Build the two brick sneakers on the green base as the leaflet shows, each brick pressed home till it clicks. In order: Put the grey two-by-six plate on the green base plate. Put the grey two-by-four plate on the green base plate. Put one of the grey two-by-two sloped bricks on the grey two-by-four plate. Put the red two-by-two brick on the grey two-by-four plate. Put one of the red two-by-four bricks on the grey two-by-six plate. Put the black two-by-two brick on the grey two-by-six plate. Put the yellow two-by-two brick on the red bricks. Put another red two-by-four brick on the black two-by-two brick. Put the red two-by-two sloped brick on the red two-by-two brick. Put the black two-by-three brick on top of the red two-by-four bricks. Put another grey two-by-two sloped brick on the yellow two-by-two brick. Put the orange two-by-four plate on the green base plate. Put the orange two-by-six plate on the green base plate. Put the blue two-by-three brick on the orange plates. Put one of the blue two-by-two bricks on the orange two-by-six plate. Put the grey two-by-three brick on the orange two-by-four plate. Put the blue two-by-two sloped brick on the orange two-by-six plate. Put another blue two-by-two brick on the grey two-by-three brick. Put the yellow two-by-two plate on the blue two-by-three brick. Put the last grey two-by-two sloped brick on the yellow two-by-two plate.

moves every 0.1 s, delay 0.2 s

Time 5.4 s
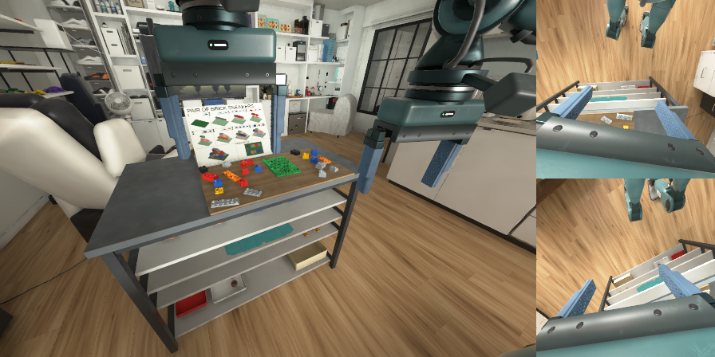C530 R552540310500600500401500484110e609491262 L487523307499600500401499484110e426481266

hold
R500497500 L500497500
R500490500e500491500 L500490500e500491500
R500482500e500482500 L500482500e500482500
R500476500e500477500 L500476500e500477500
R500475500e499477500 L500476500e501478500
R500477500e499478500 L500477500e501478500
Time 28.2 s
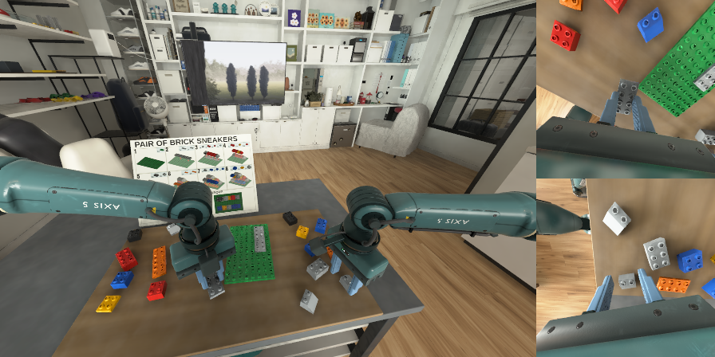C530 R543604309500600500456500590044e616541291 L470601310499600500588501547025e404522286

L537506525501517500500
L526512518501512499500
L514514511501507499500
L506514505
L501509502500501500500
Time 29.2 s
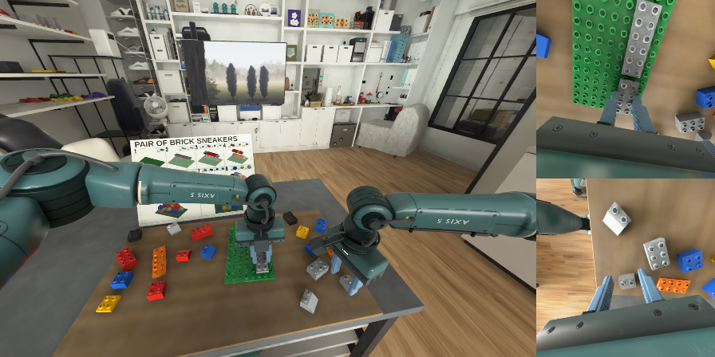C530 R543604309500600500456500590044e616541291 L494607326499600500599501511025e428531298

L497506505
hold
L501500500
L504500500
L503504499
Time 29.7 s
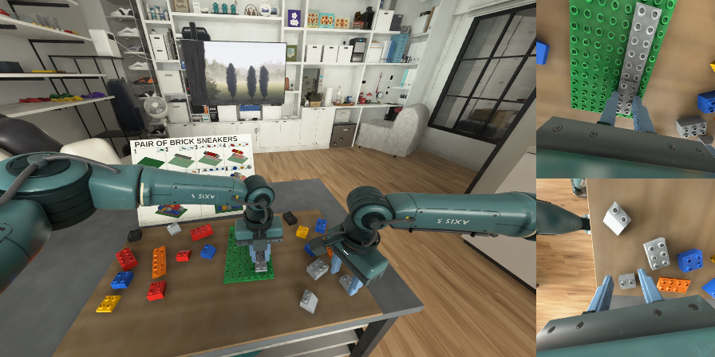C530 R543604309500600500456500590044e616541291 L493609328500600500600500510025e428532298

L499509498
L498513498
L498517498
L498516498
hold
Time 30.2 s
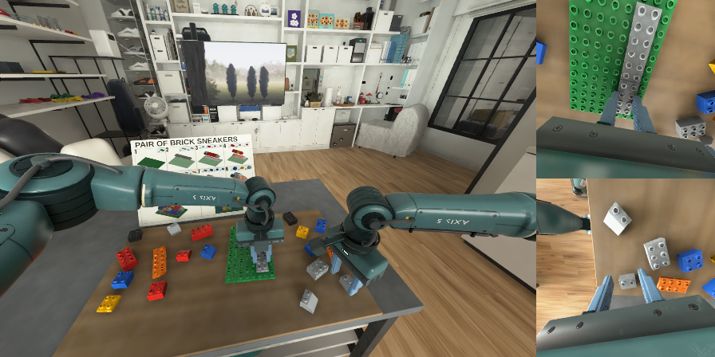C530 R543604309500600500456500590044e616541291 L494610328500600501600500510025e429533299

hold
R500499502 L498507498499500501519
L498501499
R501498501 L498500499
R502497500 L499497500
R504498501500501500500 L499490499
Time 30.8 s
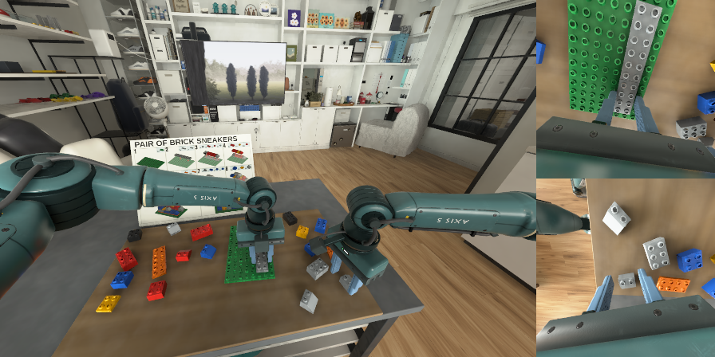C530 R543604309500600500456500590044e615541291 L494610327499600500600501510037e429533298

R504500502 L495484498
R504501502500501500500 L484482495500499500500
R505501501500501500500 L472483491500498500500
R505500501500501500500 L458491487500497500500e458487484
R505500502500501500500 L446498483500497500500e450489478
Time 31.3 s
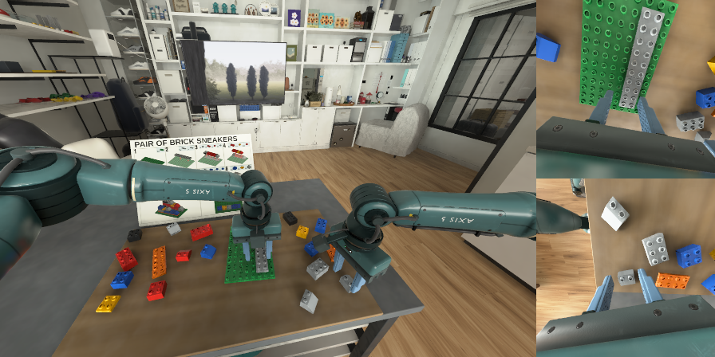C530 R545603310500600500457500590044e617541289 L491604326499600500599501510044e425529297

R504500502500501500500 L440502481500496500500
R505500502500501500500 L439503481500496500500
R504500501 L439503481500496501500
R504500501500501500500 L439503481500496501500
R503500501 L443503482500497501500
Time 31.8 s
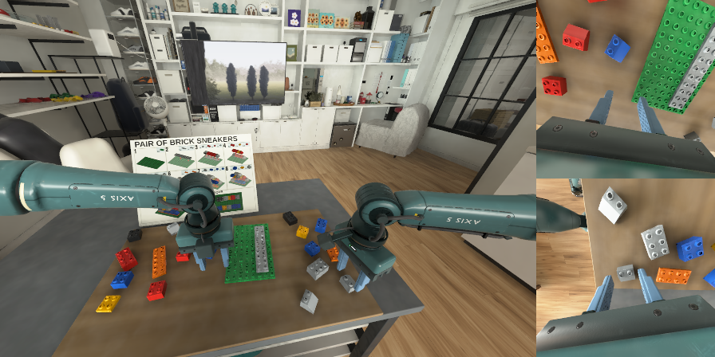C530 R548603311500600500459500591044e619541287 L463602317500600500599500517044e399525284

R503500501 L451503484499497500500e468503462
R502500501 L466502489499498500500
R502500501500501500500 L479501493500498501500
L490501497500499501500
R500500500
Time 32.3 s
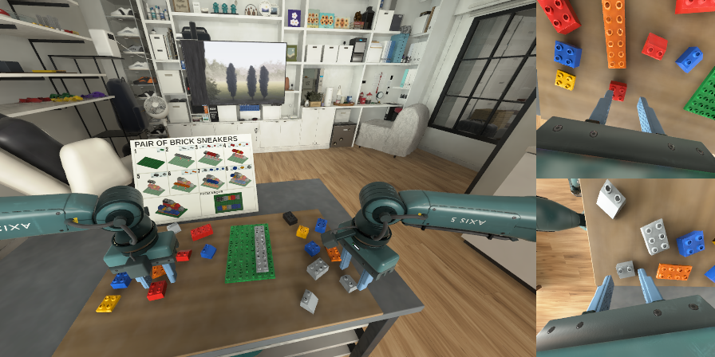C530 R549603311500600500459500591044e620542286 L436604308500600500597500522044e379527264

hold
hold
hold
hold
R500512500
R500522500
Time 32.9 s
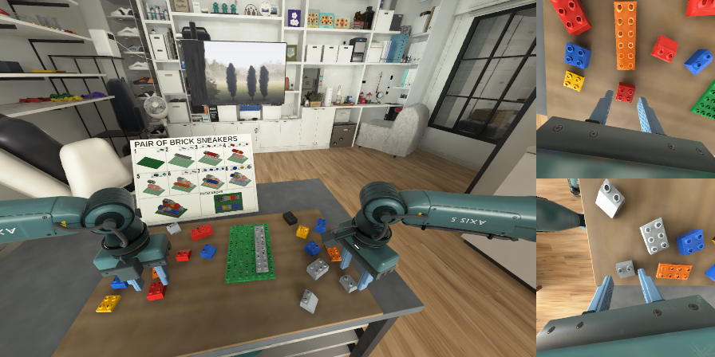C530 R549603312500600500460500592044e620541285 L434604307499600500597501523044e378528262

R500521501501500500500
R500513501501500500460
R500506500500500500460
R500502500500500501460
R500500500500500500465
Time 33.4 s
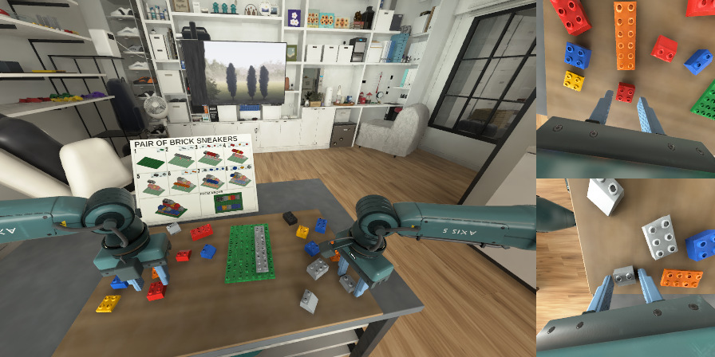C530 R549611312500600501460499592044e619544286 L434604307499600500597501523044e378528262

R500500500500500500500
R500500500
hold
hold
hold
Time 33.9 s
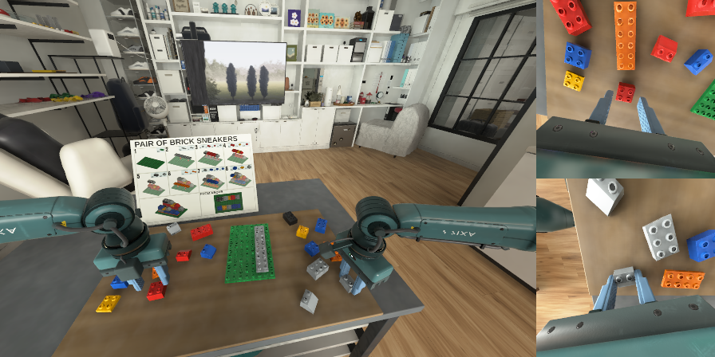C530 R549611312499600500460499592031e619544286 L434604307499600500597501523044e378528262

hold
R500499500
R499494500500501500500
R497488500500502500500
R492481501500507500500
R486476503500514500500
R478478505500521500500e485488519
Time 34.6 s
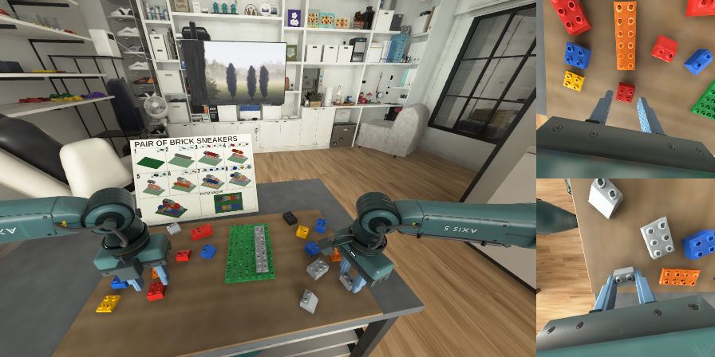C530 R548608312499600500463499593031e619544286 L434604307499600500597501523044e378528262

R471484507500528500500
R464492508500536500500
R458498508500541500500
R456501509500544500500
R455500509501545500500e460496528
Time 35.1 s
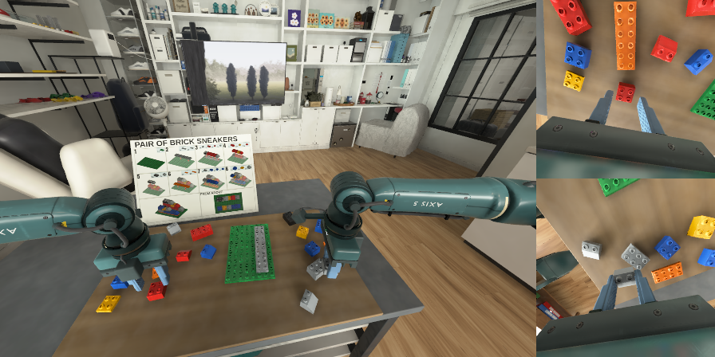C530 R534600315500600500513500599031e609539297 L434604307499600500597501523044e378528262

R455500509501545500500e457496525
R455500509501545500500e459496521
R458500509501543501500
R461500508501539501500
R468506506500533501500
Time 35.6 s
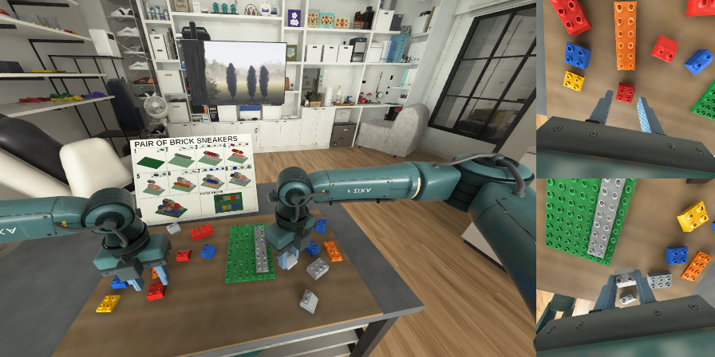C530 R510600319500600500581500558031e587538312 L434604307499600500597501523044e378528262

R475511505500526500500
R483513504500518500500
R490512502501510500500
R496508501501505500500
hold
